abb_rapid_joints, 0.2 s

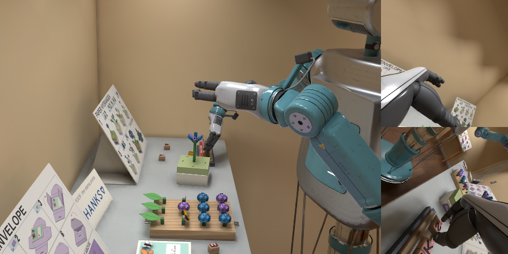R joints -30 54 38 74 106 -77 -126, 267 -589 63, 37 -11 -92, 28 96 0, 17, tips 15 25 124, 15 69 126, 6 43 74. L joints 52 39 -15 105 99 -60 61, 496 131 498, -19 -97 -13, -98 19 1, 96, tips 15 12 123, 21 -106 124, 4 -106 125. Torso joints 379. Base. Camera 825 931 705, -29 -90 -32, -96 29 4
T_ROB_R: MoveAbsJ [-30.4,53.8,37.8,74.0,105.8,-77.3,-125.8], vmax, fine, tool0;
T_ROB_R: g_MoveTo 16.6;
T_ROB_R: Set_thumb [14.9,24.6,124.2];
T_ROB_R: Set_index [15.0,69.1,125.6];
T_ROB_R: Set_middle [6.5,43.4,74.1];
T_ROB_L: MoveAbsJ [52.4,39.2,-15.1,104.9,98.5,-60.0,60.5], vmax, fine, tool0;
T_ROB_L: g_MoveTo 96.0;
T_ROB_L: Set_thumb [15.1,11.9,123.1];
T_ROB_L: Set_index [21.2,-105.6,124.3];
T_ROB_L: Set_middle [4.1,-106.2,125.3];
Set_torso [378.7];
Set_base [0.0,0.0,0.0];

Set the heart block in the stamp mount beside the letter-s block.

T_ROB_R: MoveAbsJ [-33.1,53.5,41.9,77.7,105.3,-76.4,-120.4], vmax, fine, tool0;
T_ROB_R: g_MoveTo 23.1;
T_ROB_R: Set_thumb [14.9,18.7,124.2];
T_ROB_R: Set_index [15.0,75.1,125.6];
T_ROB_R: Set_middle [6.4,43.5,74.3];
Set_base [0.0,-0.1,0.0];
